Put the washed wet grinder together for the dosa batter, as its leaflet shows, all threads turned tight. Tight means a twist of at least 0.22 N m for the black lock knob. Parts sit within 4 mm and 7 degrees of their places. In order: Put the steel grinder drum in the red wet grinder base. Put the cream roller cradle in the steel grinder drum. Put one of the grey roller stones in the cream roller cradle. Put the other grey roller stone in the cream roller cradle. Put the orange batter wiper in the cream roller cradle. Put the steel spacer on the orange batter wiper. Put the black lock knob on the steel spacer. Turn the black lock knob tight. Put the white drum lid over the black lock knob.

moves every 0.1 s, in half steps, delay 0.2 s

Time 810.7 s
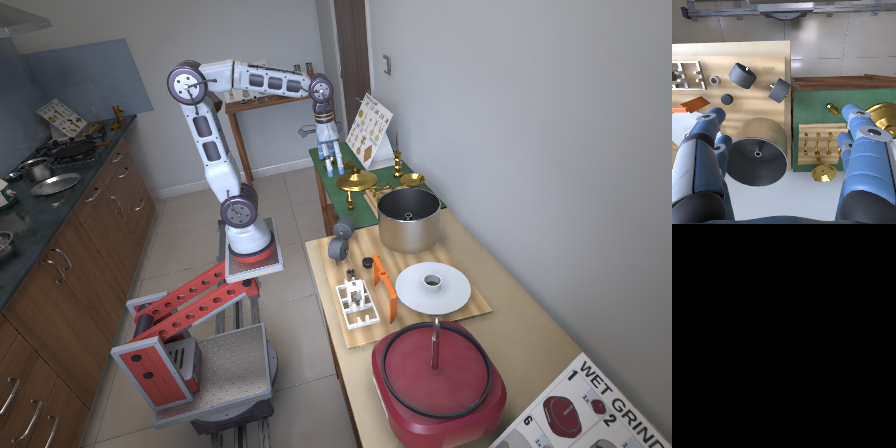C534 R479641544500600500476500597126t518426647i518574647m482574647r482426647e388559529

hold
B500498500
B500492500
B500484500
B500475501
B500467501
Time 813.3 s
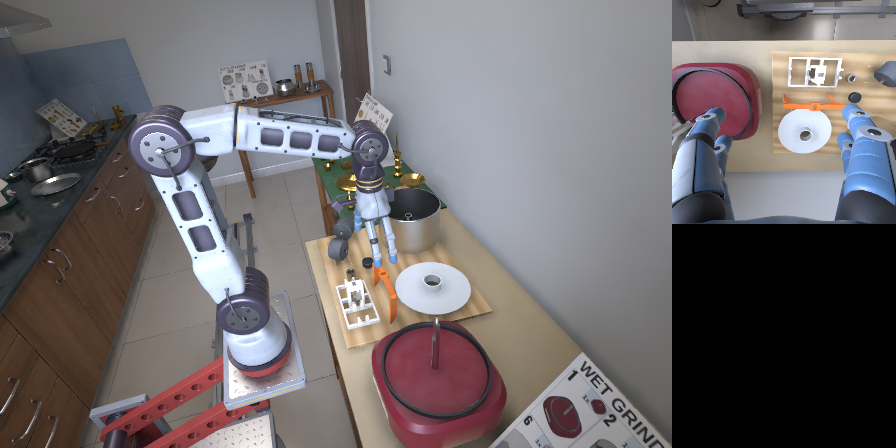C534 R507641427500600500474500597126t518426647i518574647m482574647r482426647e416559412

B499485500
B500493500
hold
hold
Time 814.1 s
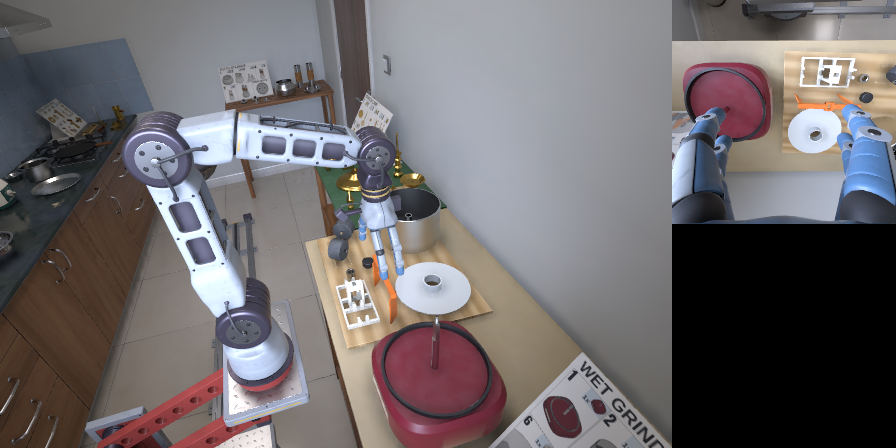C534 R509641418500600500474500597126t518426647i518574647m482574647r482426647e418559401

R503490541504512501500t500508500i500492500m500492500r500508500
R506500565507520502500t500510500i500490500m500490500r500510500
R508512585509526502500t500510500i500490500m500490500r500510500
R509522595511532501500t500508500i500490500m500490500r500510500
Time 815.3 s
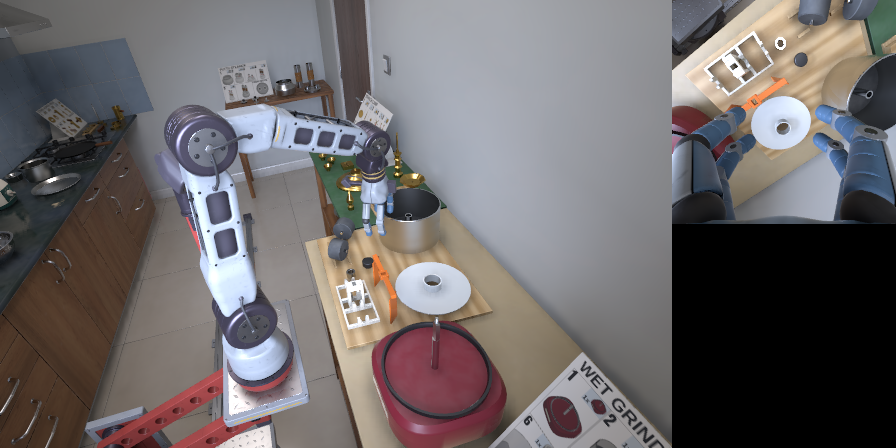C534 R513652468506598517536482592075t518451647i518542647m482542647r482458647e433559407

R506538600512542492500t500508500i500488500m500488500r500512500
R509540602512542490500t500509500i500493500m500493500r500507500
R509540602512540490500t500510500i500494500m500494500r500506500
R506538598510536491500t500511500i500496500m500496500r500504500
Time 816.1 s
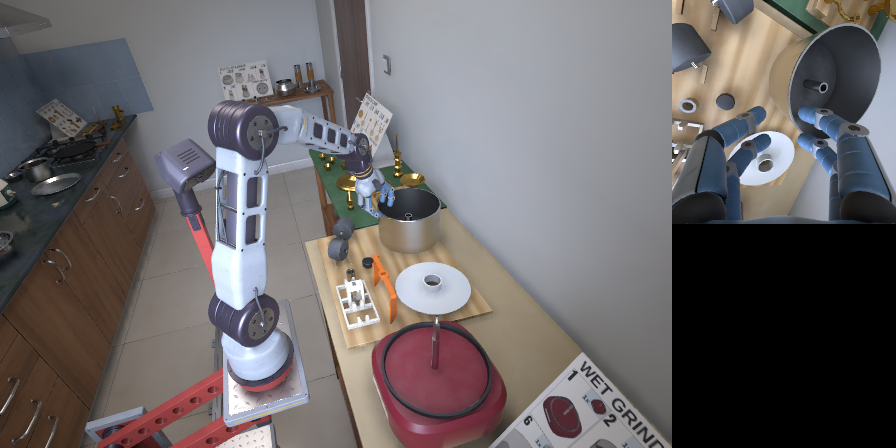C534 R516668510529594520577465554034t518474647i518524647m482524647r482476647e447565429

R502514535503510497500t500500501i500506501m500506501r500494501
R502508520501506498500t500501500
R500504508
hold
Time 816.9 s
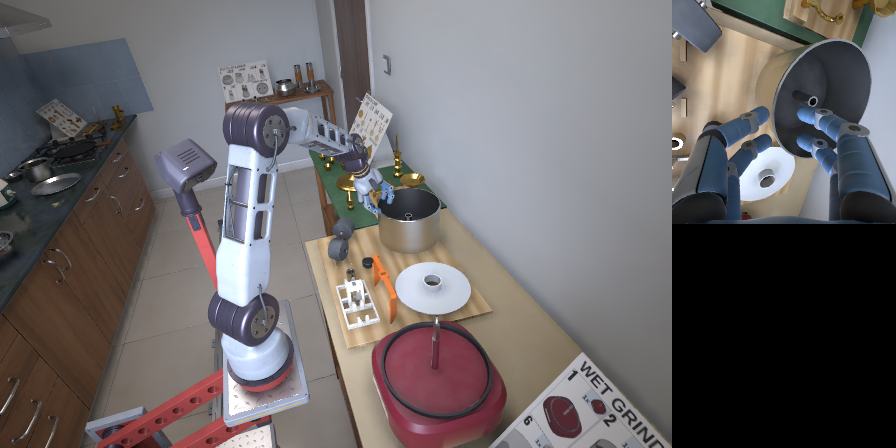C534 R517673521535592518581461544031t518477646i518523646m482523646r482477646e451569440

R504562491501500502500
R503572495
R499572498
R498562501
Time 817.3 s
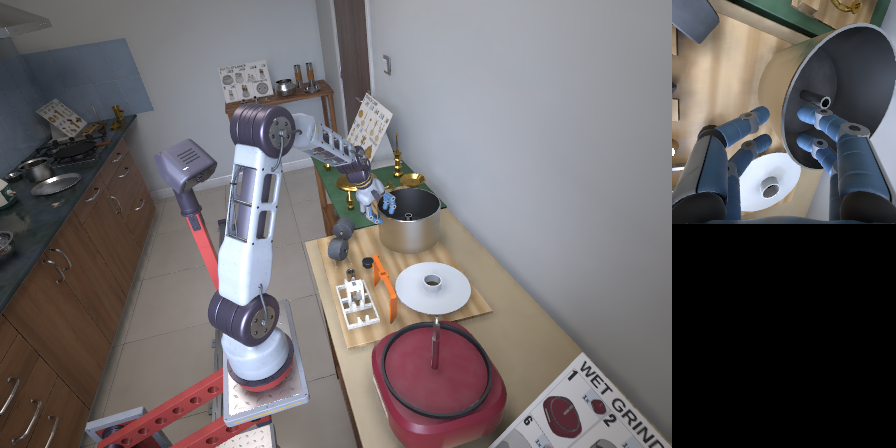C534 R518682519534592518581461544031t518477646i518523646m482523646r482477646e453571443

R499548498
R500532500
R500520500
R500510500
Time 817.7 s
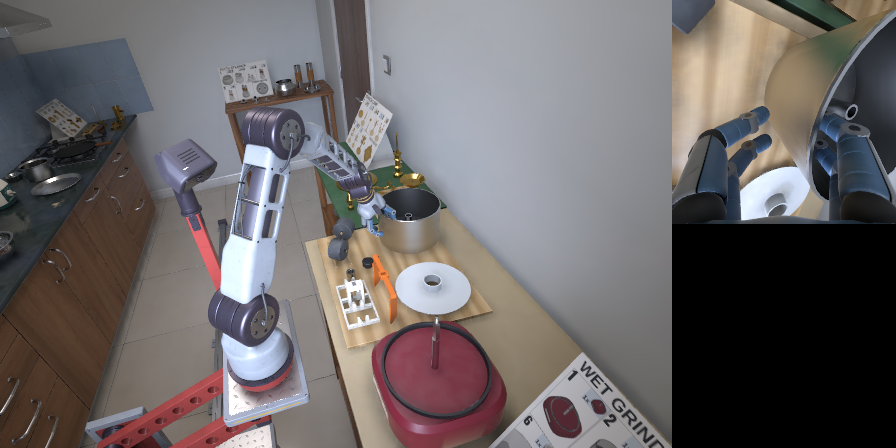C534 R518695519534592518581461544031t518477646i518523646m482523646r482477646e457575449

hold
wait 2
Rt500503500i500497500m500497500r500503500
Rt500505500i500496500m500496500r500504500
hold
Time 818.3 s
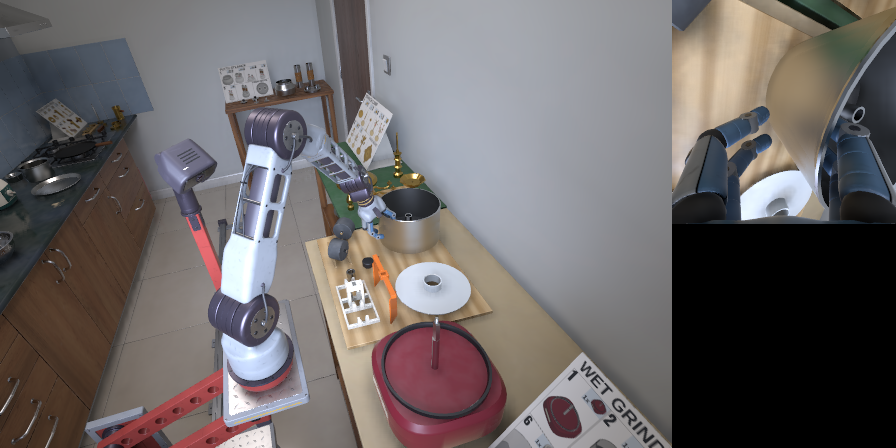C534 R518698519534592519581461544031t518477646i518523646m482523646r482477646e458576450

Rt500505500i500496500m500496500r500504500
Rt500505500i500496500m500496500r500504500
Ri500496500m500496500r500504500
Rt500505500i500496500m500496500r500504500
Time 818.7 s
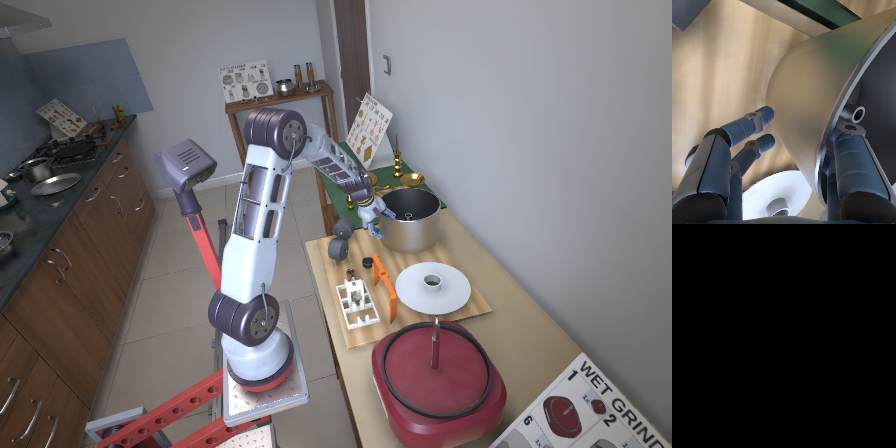C534 R518698519534592519581461544022t518482646i518519646m482519646r482481646e458576450

Rt500504500i500496500m500496500r500504500
Rt500505500i500496500m500496500r500504500
Rt500505500i500496500m500496500r500504500
Rt500504500i500496500m500496500r500504500
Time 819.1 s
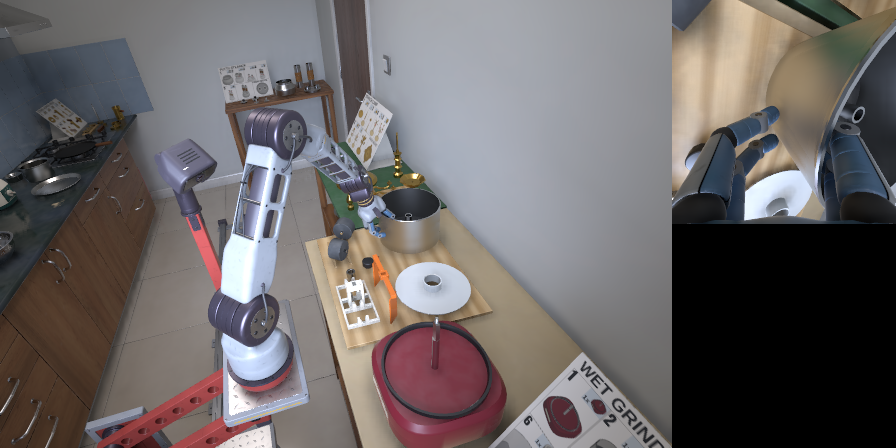C534 R518698519534592519581461544011t518488646i518515646m482515646r482485646e458576450

Rt500505500i500496500m500496500r500504500
Rt500499500i500496500m500496500r500504500
Ri500496500m500498500r500504500
Ri500501500m500501500r500504500
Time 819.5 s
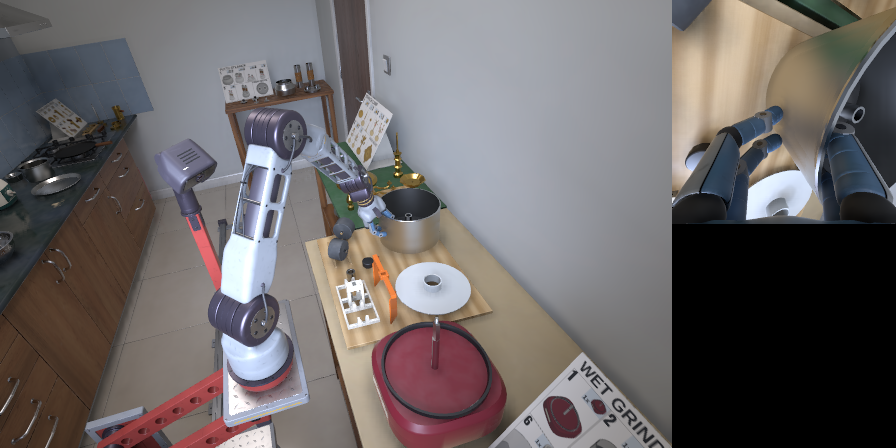C534 R518698519534592519581461544002t518492647i518510646m482510647r482490646e458576450

Rt500502499i500498499m500498499r500501499
Rt500515493i500481490m500480490r500518490
Rt500524487i500468480m500467480r500530480
Rt500523486i500467478m500466478r500531479
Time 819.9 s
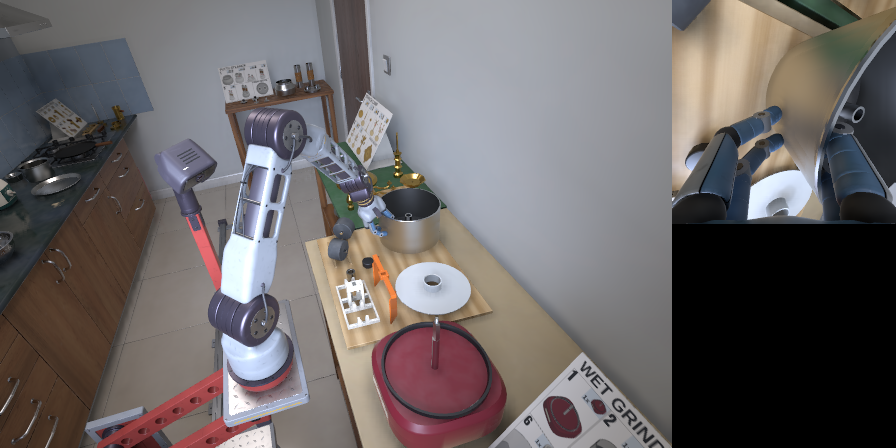C534 R518698519534592519581461544002t518492646i518510647m482510647r482492646e458576450

Rt500522487i500467478r500532479
Rt500524485i500463474m500463474r500535475
Rt500527482i500460469m500460469r500538471
Rt500528480i500458466m500457466r500541468
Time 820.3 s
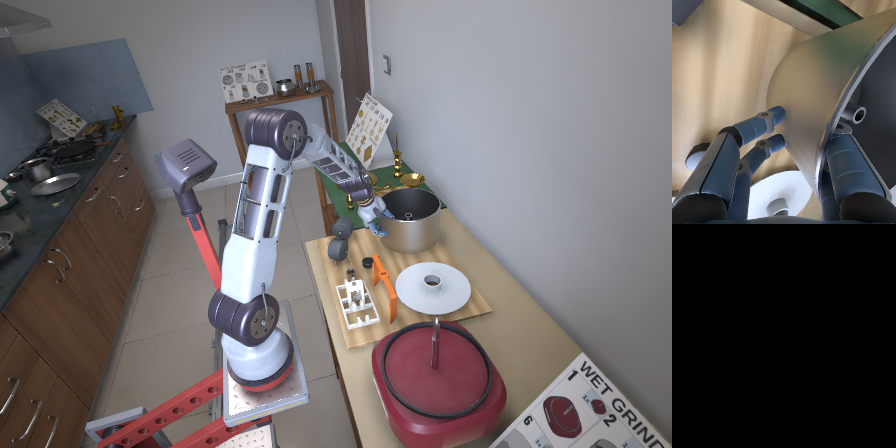C534 R518698519533592518581462544000t519495645i518508646m482508646r482494645e458576450

hold
Rt499528481
R501496502
hold
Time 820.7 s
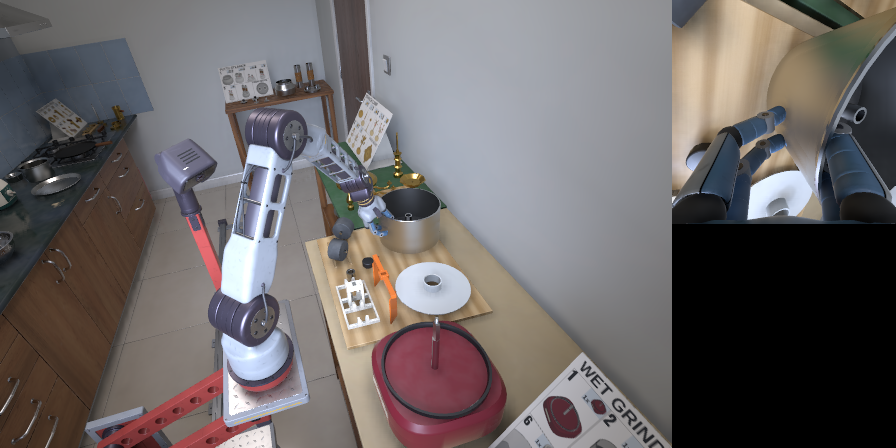C534 R518698519533593518581462544000t519496644i518508646m482508646r482494645e458576450

hold
R501490502503500495500
R501484502504500493500
R501472502506500492500
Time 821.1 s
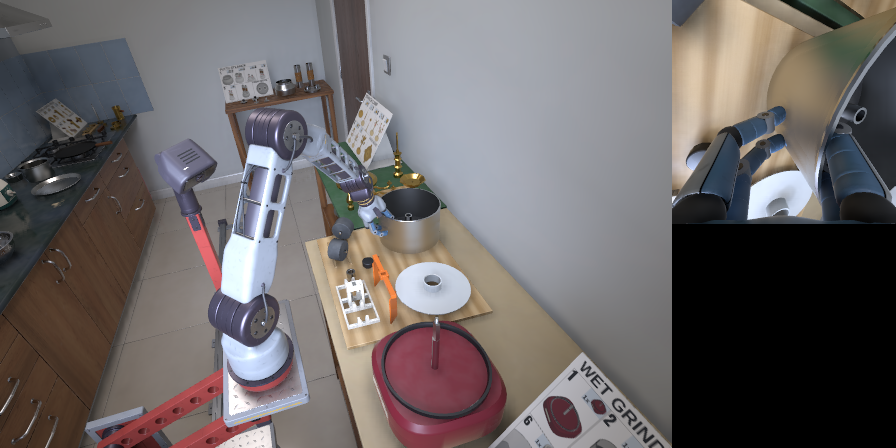C534 R518698519533593518582463544000t519496644i518508646m482508646r482494645e459576450

R499462498507502490500
R499454490507504490500
R503448480507506488500
R502438464505512488500
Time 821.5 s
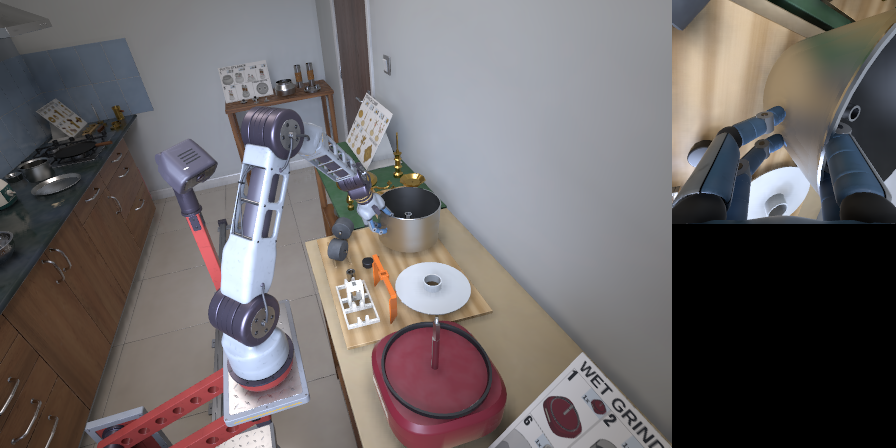C534 R518695519535591519581460543000t519496644i518508646m482507646r482493646e457574448

R502426449505516488500
R499412438505520488500
R499412432505524488500
R498416430505526488500
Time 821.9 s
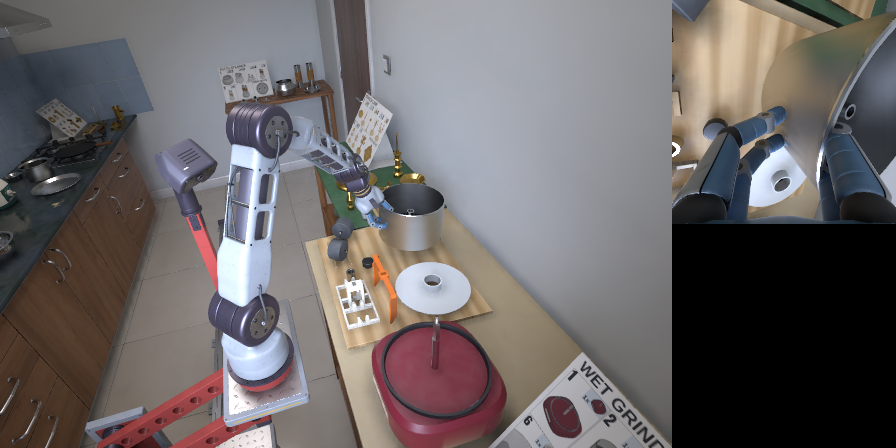C534 R518683510537591516584460536000t519496645i518508646m482507646r482493646e452569440

R500424427503528489500
R499424425501528487500
R501426423502528487500
R499428423502530487500
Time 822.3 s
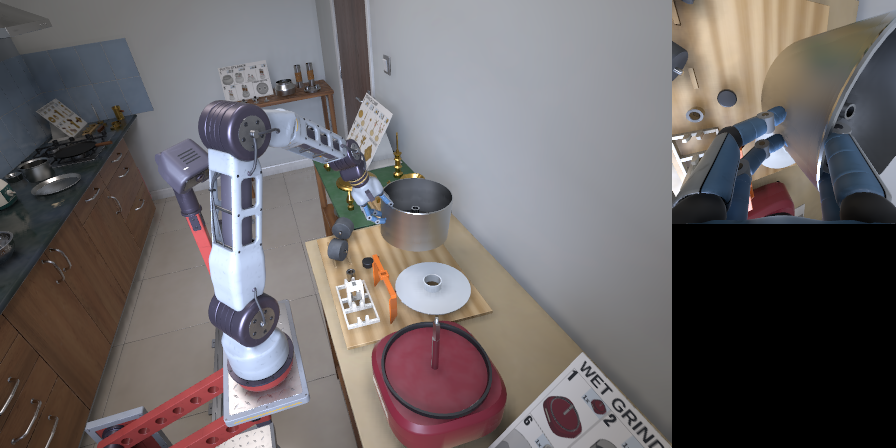C534 R517668495539592509590460519000t519496645i518508646m482507646r482493646e444563426

R498430421501530487500
R498432420501530487500
R497434418500530485500
R499438417498532486500
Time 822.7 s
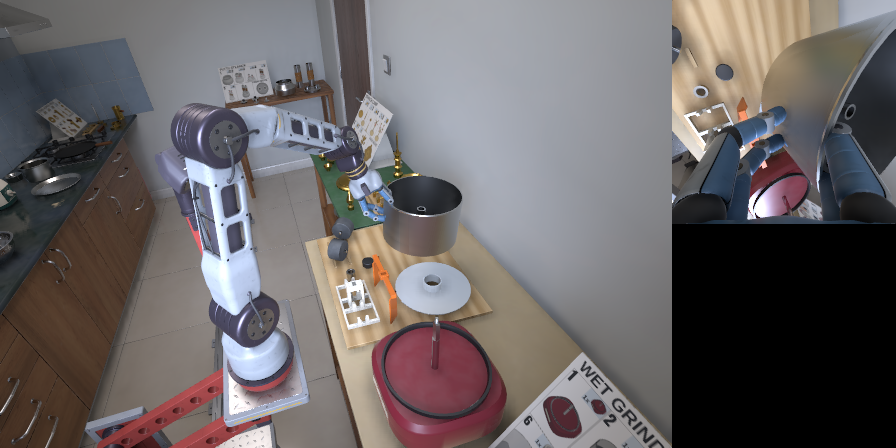C534 R517654479540592500592460500000t519496645i518508646m482507646r482493646e435560414

R499440417496532487500
R498442415497532488500
R498442413496530487500
R497446411496530487500
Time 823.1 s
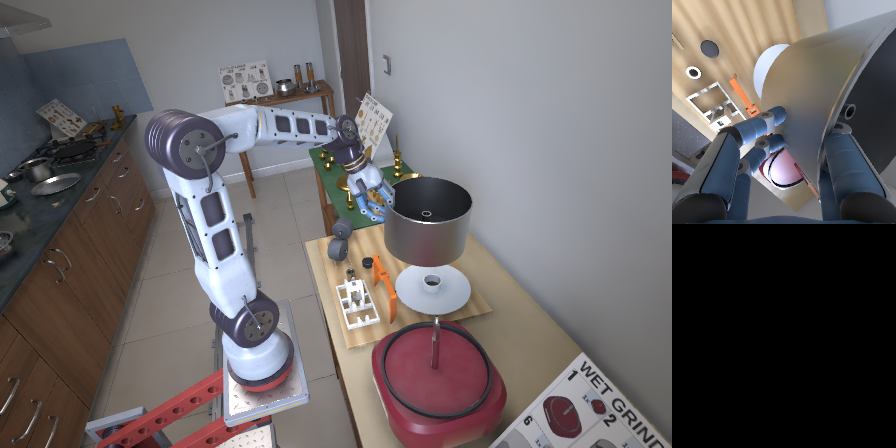C534 R516645463539592492590460481000t519496645i518508646m482507646r482493646e427559404

R497450409496530487500
R498456407494530487500
R498460407492530488500
R497464405493528490500
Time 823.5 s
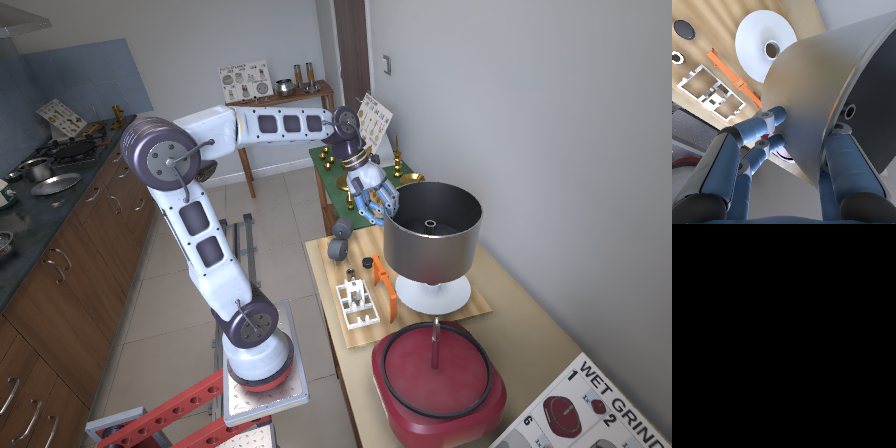C534 R516635444537592484583460462000t519496645i518508646m482507646r482493646e419559397

R497468405493526490500
R496476407490524488500
R496484414490522488500
R497492424491518490500
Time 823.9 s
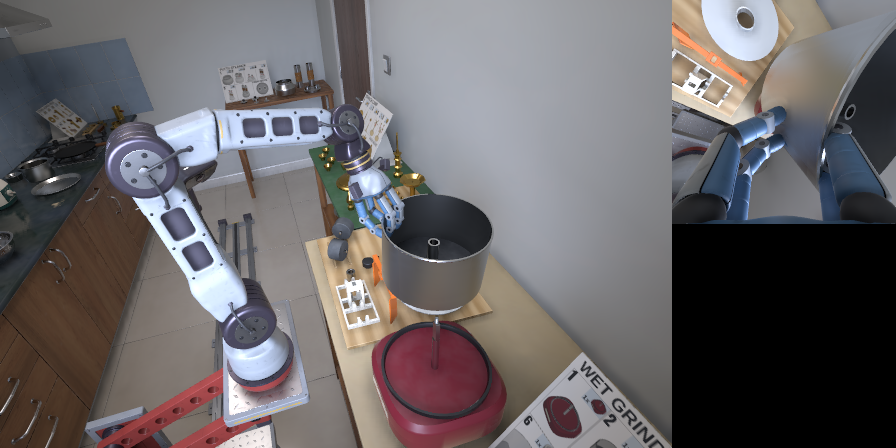C534 R515629424532592477574460446000t519496645i518508646m482507646r482493646e411560395

R498496436491514490500
R500496450489510491500
R499496461489508491500
R499498473489506491500
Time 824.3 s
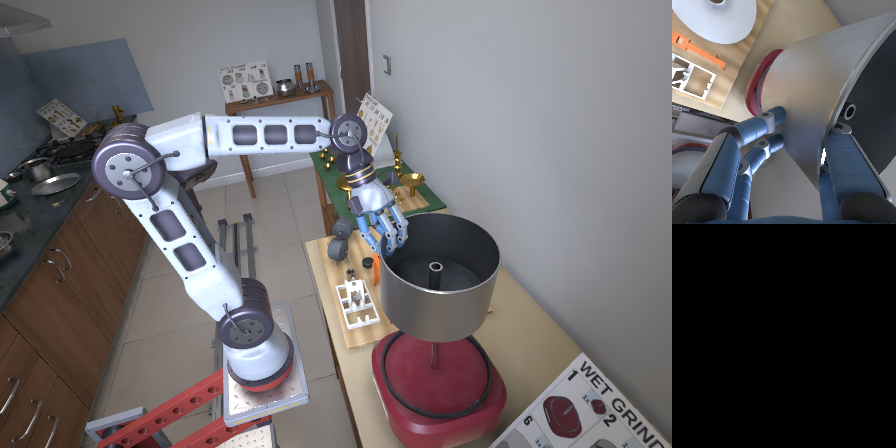C534 R514629408529592473566460436000t519496645i518508646m482507646r482493646e406561397

R497496482
R500492492491502490500
R499490496
R498490499488500489500
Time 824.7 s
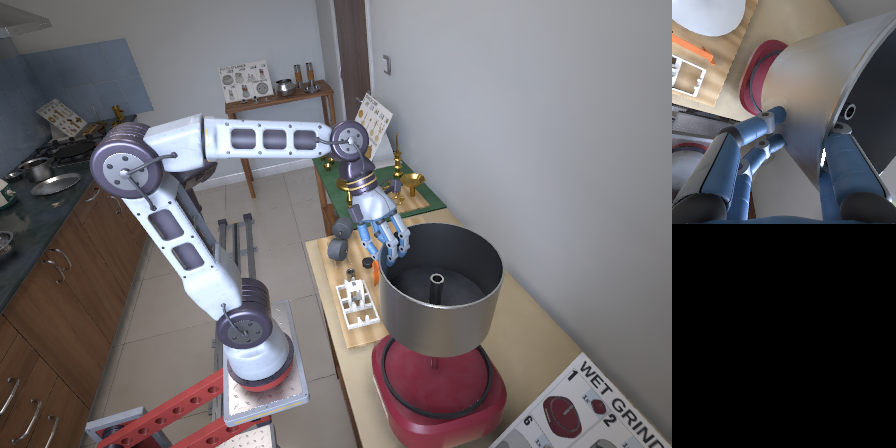C534 R514631401528591471563460434000t519496645i518508646m482507646r482493646e405561398

R498490501486500487500
R498490501486500487500
R498490501487500489500
hold
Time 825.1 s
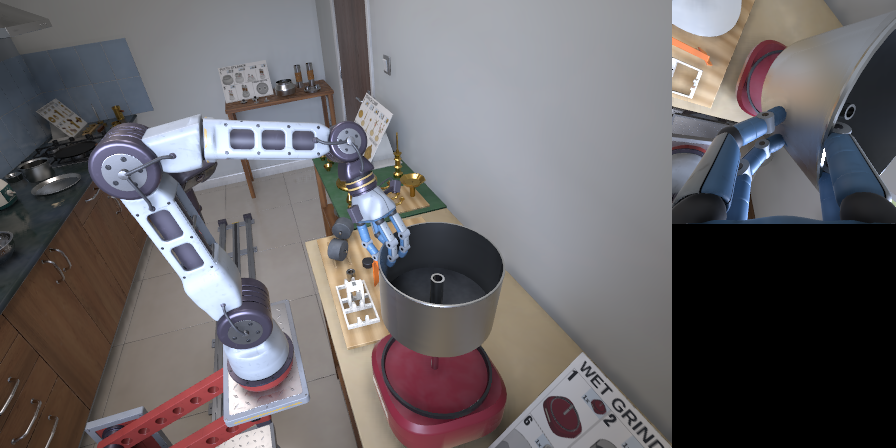C534 R515630401530590469562457434000t519496645i518508646m482507646r482493646e405561398

hold
R498490499491500490500
hold
R498490499489500491500
